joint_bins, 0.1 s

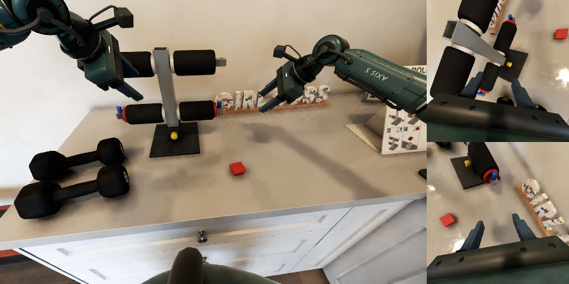R joints 88 52 -76 81 -79 66 -53, 610 -235 184, 41 48 -77, 91 -26 33, 62. L joints 103 43 -79 99 -96 74 -27, 562 133 275, 55 -30 -78, -83 -16 -53, 62. Torso joints 421. Base. Head -7 40. Camera 114 -10 444, 76 -9 -64, -12 -99 0

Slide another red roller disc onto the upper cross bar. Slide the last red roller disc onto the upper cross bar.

130 132 120 124 138 130 128 144 119 130 127 136 129 122 150 145 127 128 128 128 128 128
